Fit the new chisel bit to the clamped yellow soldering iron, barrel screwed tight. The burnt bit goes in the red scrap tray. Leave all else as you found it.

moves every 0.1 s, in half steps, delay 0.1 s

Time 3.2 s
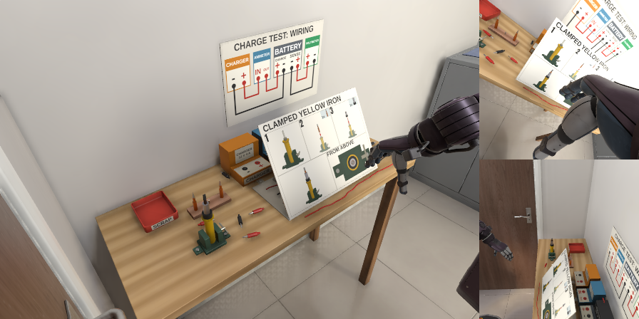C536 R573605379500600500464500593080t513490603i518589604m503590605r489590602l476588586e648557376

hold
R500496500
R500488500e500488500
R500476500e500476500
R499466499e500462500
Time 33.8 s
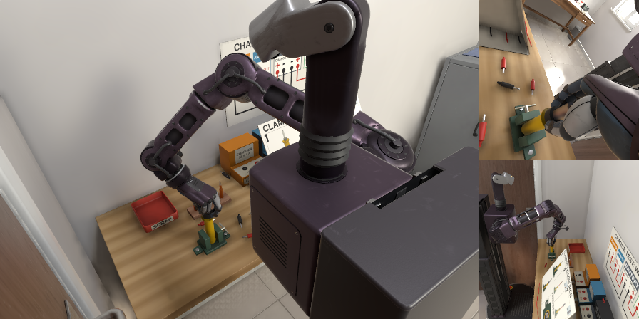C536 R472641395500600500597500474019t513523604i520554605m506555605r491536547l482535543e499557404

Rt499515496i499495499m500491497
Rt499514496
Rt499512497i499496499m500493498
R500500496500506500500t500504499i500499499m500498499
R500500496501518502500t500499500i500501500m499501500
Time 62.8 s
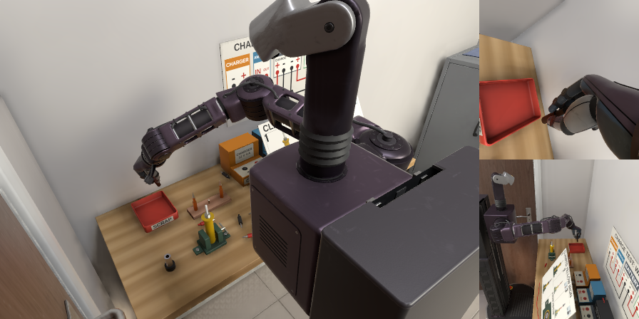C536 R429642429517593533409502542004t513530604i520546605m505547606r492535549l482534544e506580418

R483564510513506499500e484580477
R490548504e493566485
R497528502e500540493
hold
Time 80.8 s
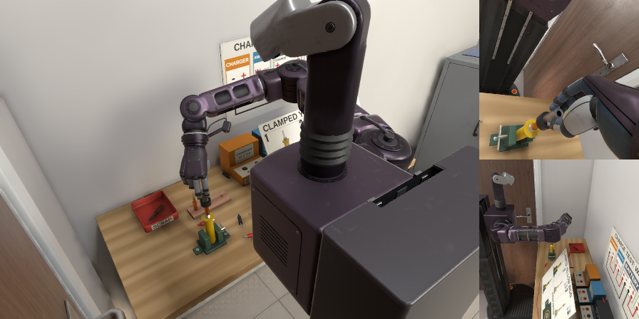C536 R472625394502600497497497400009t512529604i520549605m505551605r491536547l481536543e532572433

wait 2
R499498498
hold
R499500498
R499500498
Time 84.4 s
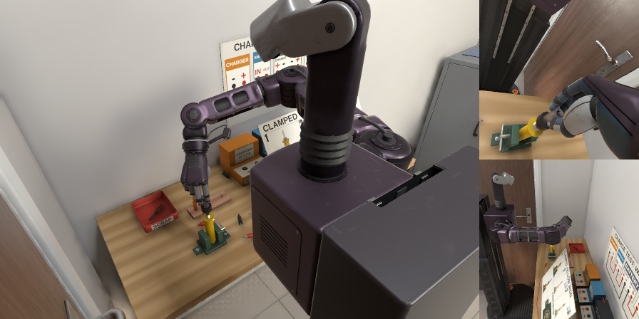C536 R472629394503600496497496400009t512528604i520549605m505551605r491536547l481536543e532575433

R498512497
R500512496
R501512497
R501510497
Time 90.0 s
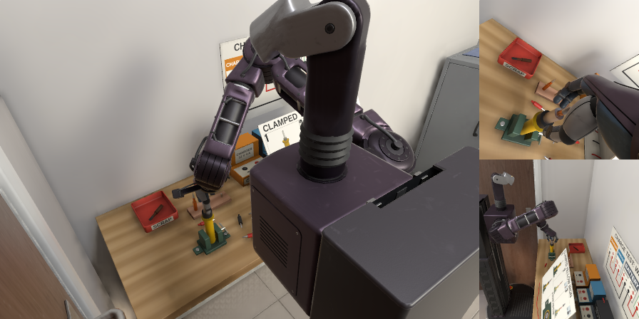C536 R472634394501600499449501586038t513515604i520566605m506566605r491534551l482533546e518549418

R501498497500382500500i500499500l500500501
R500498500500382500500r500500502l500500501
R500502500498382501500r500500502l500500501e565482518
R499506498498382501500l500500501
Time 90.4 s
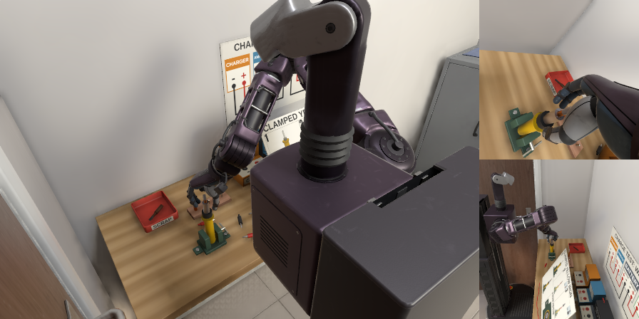C536 R472634394501600500402501520038t512514604i520565605m506565605r492533553l482533548e534547426

R497508499500384500500r500500502l500500501
R494508499500384500500
R496508500498384501500l501500501e441486461
R499510498498384501500l501499501e455524492
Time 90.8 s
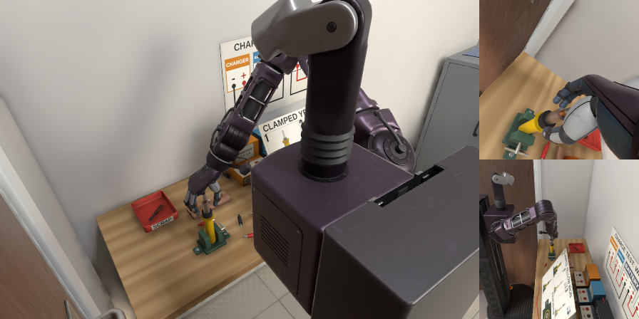C536 R472636394500600501413501450038t512514604i520564605m506565605r492533555l481533549e530540420

R504512500499382498500l501500501e466556517
R503512501501382497500l500500501e468574524
R501512502502382499500e465586524
R500512500502384499500e461594517
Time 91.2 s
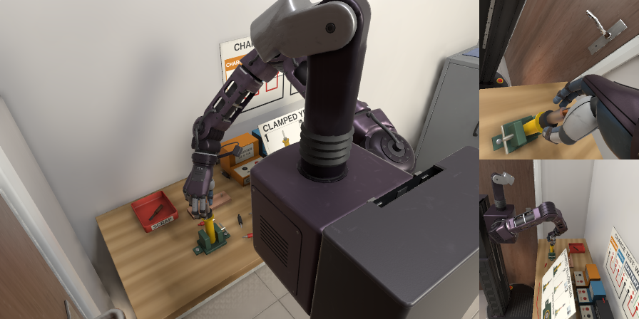C536 R472638393500600499479499402038t512514604i520564605m506565605r492533556l482533550e522549421

R499512498502386499500e452582499
R497512499503386501500e445560480
R498508497500408500500e446522465
R499504494500450500500
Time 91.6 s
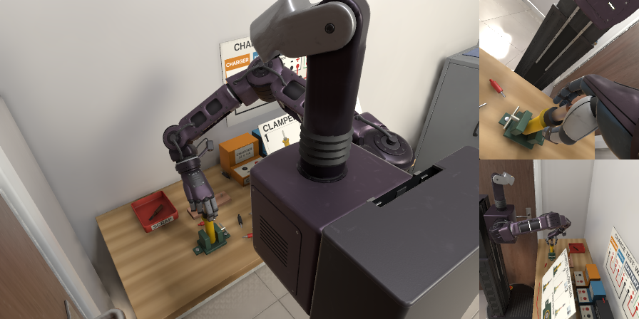C536 R472641395500600500557501417038t512514604i520564605m506565605r492533556l482533550e513565421

hold
R501498497
hold
Rt500506500i500494500m500494500
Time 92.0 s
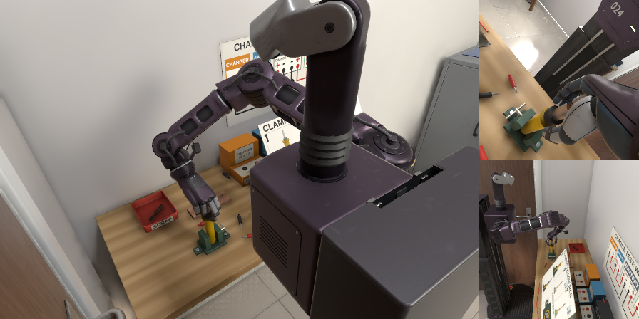C536 R472641394499600500573501432038t512514604i520564605m506565605r492533556l482533550e509565418

R499500498500502500500t500504500i500497500m500497500
R501500497500506500500t501519496i499491498m499492498r500501498l500500498
R501500497500512500500t500504500i500495500m500495500r500501500l501500500e509510511
R501498497500522500500t500497500
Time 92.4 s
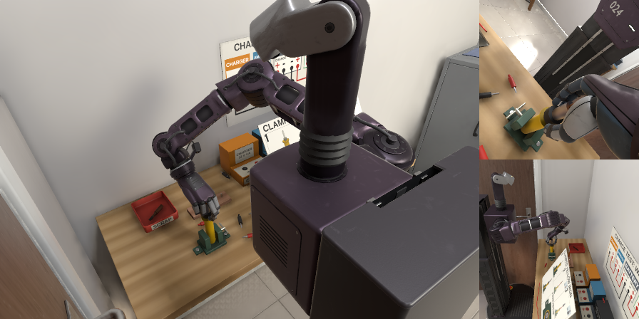C536 R472641394500600500572500431026t513521604i520560605m505560605r492534555l482533550e509566418

R502498496500554500500i500503501m500497501r500500501
R501500497500588500500t501508498i499497499m500497499
R502500499500606500500t503527491i498488496m499490495r500500498l500500498e572492545
R500498500500610500500t505540481i498479492m499483491
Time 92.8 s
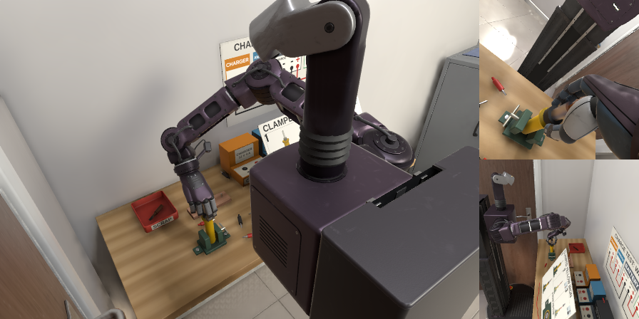C536 R472641394500600501535501406022t512521604i519557605m505556605r492534556l483533550e519565425

R501498497500610500500t507541478i498479492m499480490r500500497l500500498
R500498496498610501500i497479491m500479490l500500498
R500498496498610501500t507538479i496480492r500500498
R500498496500610500500t507535482i496482493m502484492r500500498l501500498
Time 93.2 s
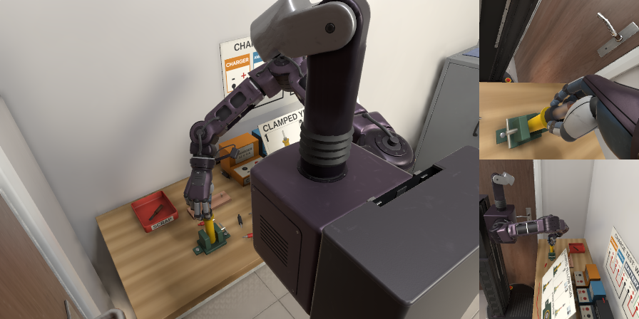C536 R472641394501600501469501405017t511524604i521554605m502553604r492534553l482533548e529560429

R499498494500610500500t506530487i497485495m505490496r500500498
R498498492500610500500t505525490i497487496m505492497r500500498l500500498
R498498492500610500500t504521493i497489497m503494498r500500498l500500498
R499498494500610500500t504516496i497492498m502495498r500500498e450460446
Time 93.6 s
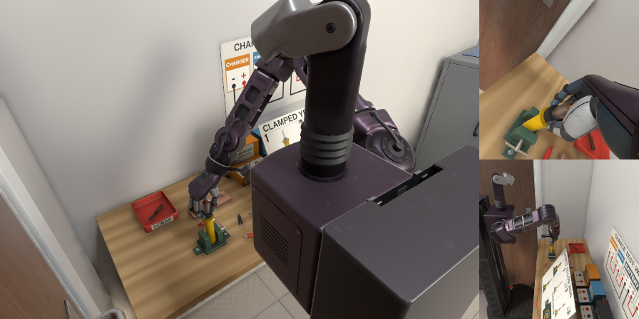C536 R472641394500600499411500454017t511524604i521555605m503553604r492534551l483533546e529545422

R497498495500608500500t505512497i497494498m501497499r500501498l500501498e465492474
R500500496502608499500t508510498i499497499m501499499e472526501
R500500496502610499500t508508498i499499499m501501499e471554518
R500500496501610497500t508510498i500498499m501500499r499501499l500501500e467574523
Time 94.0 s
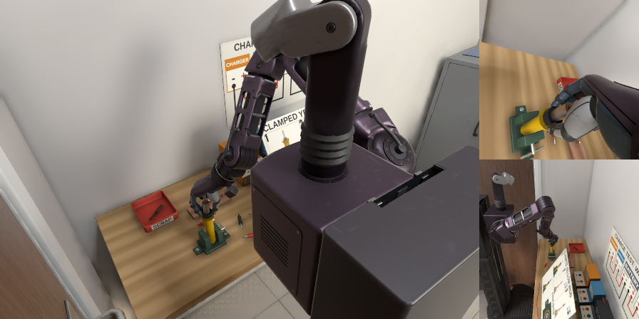C536 R472641394499600499404499529019t509522604i519554605m505553605r492535548l482534543e521542416

R499500494501610497500t507515496i499494498m500496498e455570507
R499500494501610497500t506523492i499489497m499492497
R497500495501610497500t506530487i498484495m499488495e435518455
R497500495500608500500r500501500e437490436
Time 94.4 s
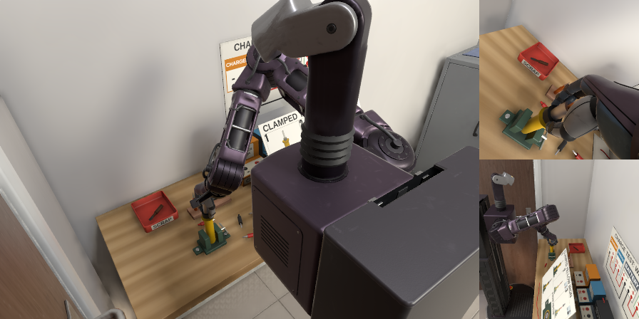C536 R472641394500600499452501588019t512523604i520556605m505554604r491535548l482535543e513555417

R495500496500608500500e444482431
R495500496500602500500t507528488m500489496r500501499e456488440
R495500496500568500500t507526490i498486495m500490496
Rt507523492i498487496m500492497
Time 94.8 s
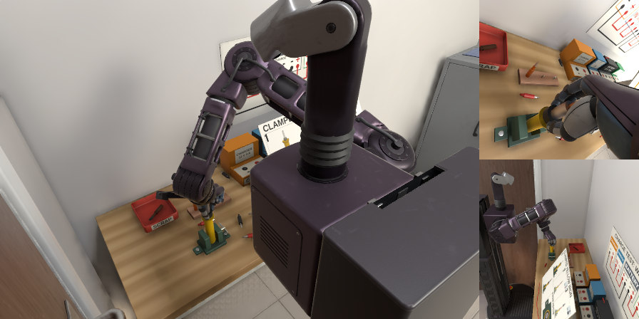C536 R472641394500600500531500595018t511524604i520555605m505554604r491536547l482535543e501553404

Rt507519494i498489497m500493498
Rt506517494i498490497m500494498
Rt506516495i498491497m500495498
R494500499500496500500t502508498i499495499m500497499
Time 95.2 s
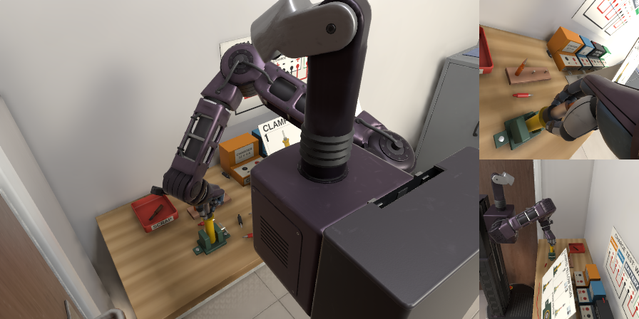C536 R472641394500600500536500593019t512523604i520556605m505554605r491536547l482535543e501553404

R494500499500492500500t499500500i501500500m500499500
R496500500498468501500t499498500i501502500m500502500e510500513
R496500500498430501500t500496500i500504500m500504500e524508535
R496502498498400501500t501492500i500508500m500509500r500500501l500500501e541514555
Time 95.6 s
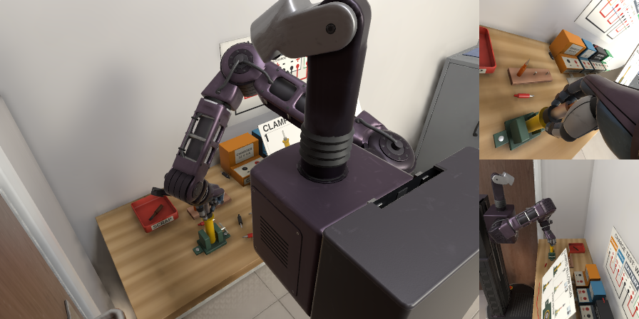C536 R472641394500600500522500598023t511521604i520558605m505555605r491536547l482535543e503553407

R498500497498390501500t501492500m500510500r500500503e555526570
R500500496500390500500t501496500i500503500m500506500r500499503l501498503
R501500497501392502500m500502500r500498506l501497504
R501500497500390500500t500501500m500499500l500498504e569472535
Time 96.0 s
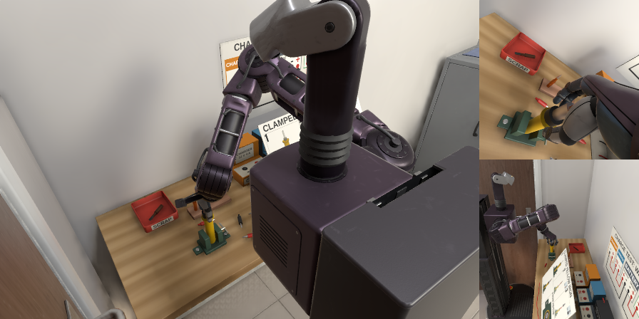C536 R472641394500600499457501590038t512514604i520564605m505565605r491536549l482535545e511556417

R501500497500390500500r500500503l500500503e570468530
R499498498500390500500r500500502l500500502
R500498500498390501500e563478522
R500500500498390501500
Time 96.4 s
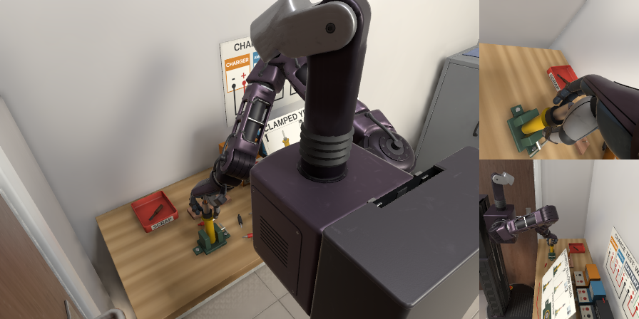C536 R472641394500600500404500526036t513515604i520564605m505564605r491535554l482533549e528550424

R500500500500390500500
R497498499500390500500
R497498499499390498500
R499498498499390498500e470508490
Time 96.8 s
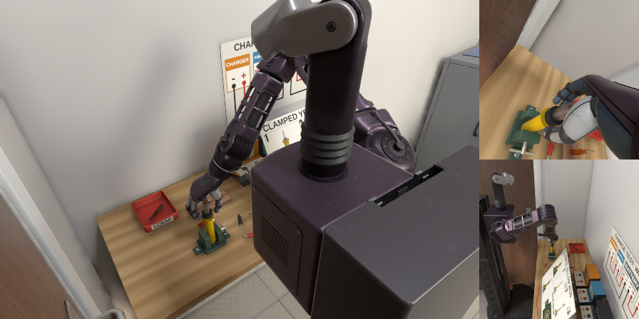C536 R472641394500600501413500451036t513515604i520564605m505564605r491534555l482532549e529546422

R499498498500392500500e475534506
R500500500500392500500e482560520
R500502500500392500500e479576523
R500502500502390499500e472590520
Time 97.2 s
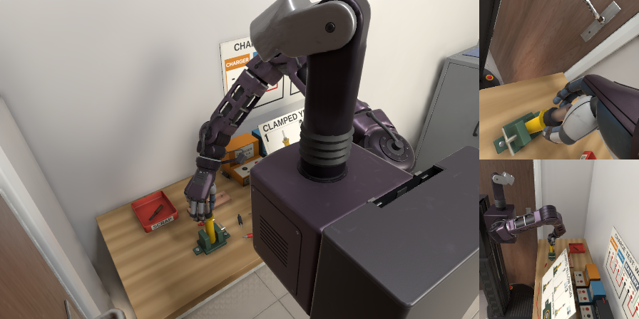C536 R472641393499600500462500407036t513515604i520564605m505564605r491534555l482532549e525552424

R500500500502392499500e460580504
R499500498502394499500
R498500497502392499500
R499498494502414499500e442502458
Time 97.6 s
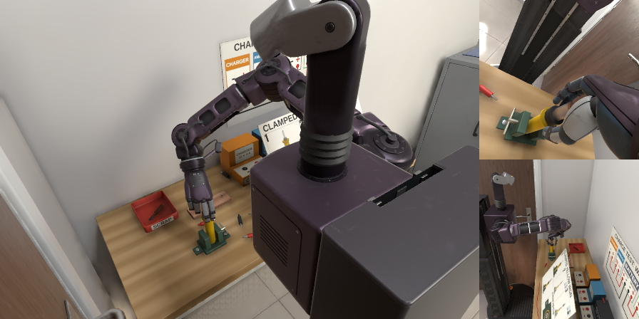C536 R472641395499600500537500407036t513515604i520564605m505564605r491534555l482532549e518567425

R499498494501454497500
hold
R502500499500498500500
hold
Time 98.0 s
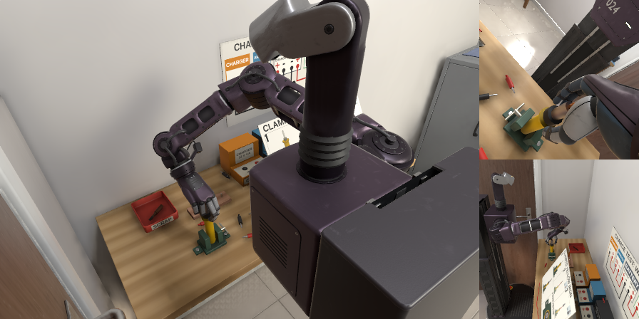C536 R472641394500600500570500428036t513515604i520564605m505564605r491534555l482532549e510567420

hold
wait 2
R501500497
R501500494
hold
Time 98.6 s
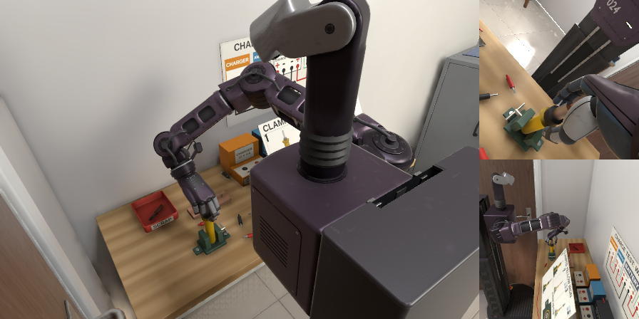C536 R472641394500600500570500428036t513515604i520564605m505564605r491534555l482532549e510567420

hold
hold
R500500500500502500500t500510500i500495500m500490500
R500498500500506500500
R500498500500512500500t500505500i500494500m500495500
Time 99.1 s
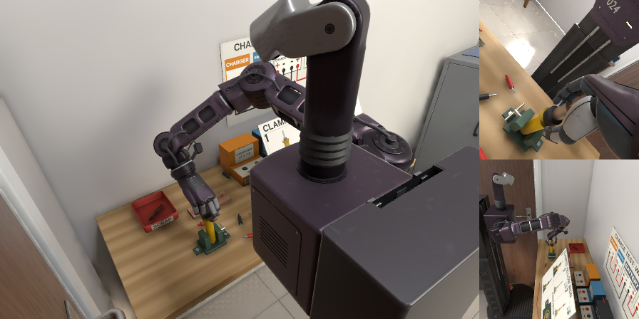C536 R472641394500600500569500428028t513519605i520561606m505559605r491534555l482532549e510567420

R500500500500522500500t500499500i500494500
R501500497500554500500t501507498i500496499m500496499e536504527
R501500497500586500500t503525491i499489496m500487495r500500499l501501499
R502500499500604500500t505537482i498483493m499481491r500500498l501500498
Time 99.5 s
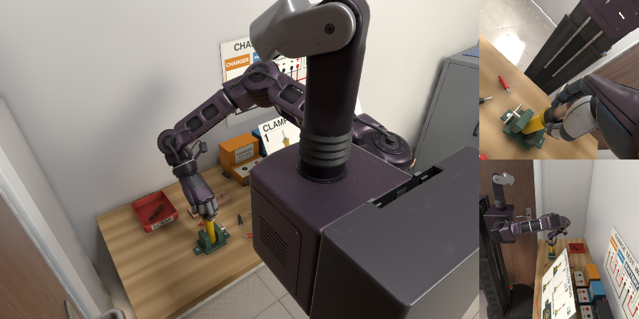C536 R472641394500600501548501412022t512521604i520556605m505555605r491534555l482532549e517567425

R502498499500608500500t507540478i497481492m499481490e568466531
R503498498500608500500t508539480r500500498l501500498
R502498496500610500500t509536482i497483494m499482492r500500498l501500498
R502498496500608500500t509533485i498484495m499484493r500500498
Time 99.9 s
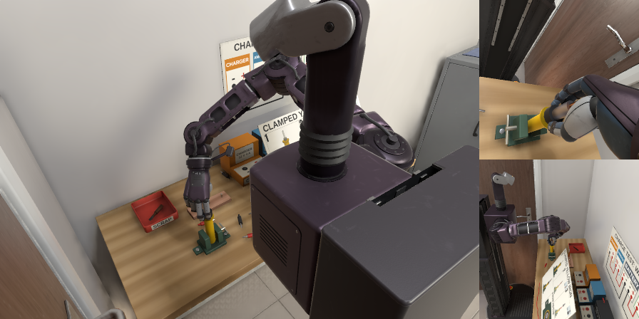C536 R472642394500600501484501401017t509524604i520555604m505554605r491534553l483533548e527562429

R500498496500610500500t508528488i498488496m501487494r500500498l500500498
R499498494500608500500t507523492i498490497m503491497r500500498l500500498
R500498493500608500500t506517495i498493498m501494498r500500498
R500498493500608500500t506514496i498495499m500495498r500500498l500501498e456440440
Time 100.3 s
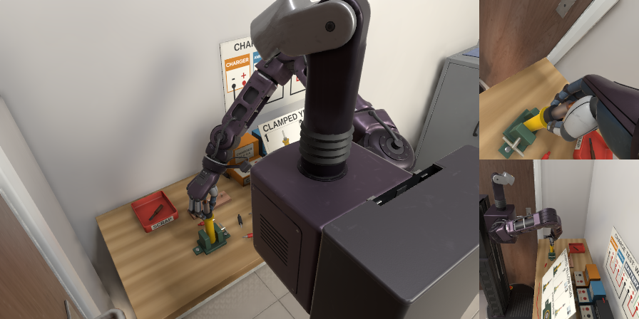C536 R472641394500600500415500448018t510524604i520555605m505553605r492534550l483533545e528545422

R499498494500610500500t506511497i499497499m500497498r500501498e458470455
R500498496502608499500t506510498i499498500m501498499e468502482
R500500496502608499500t507511497i499497499r500501499l500501500e473532505
R500500496502608499500t507517495i499495498m500495498r500501499l500501500e473562521
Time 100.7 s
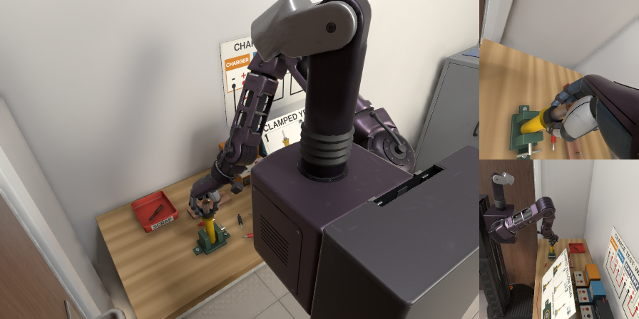C536 R472641394499600499401500512020t510522604i520555605m505553605r492535548l482534543e523542417

R500500496501608497500t506520494i499493498m500493497e464574518
R500500496501608497500t506523492i499491497m500492496
R497500495501608497500t506525491i499489497m500490496
R496500493502608499500t505525490i499488496e434510449
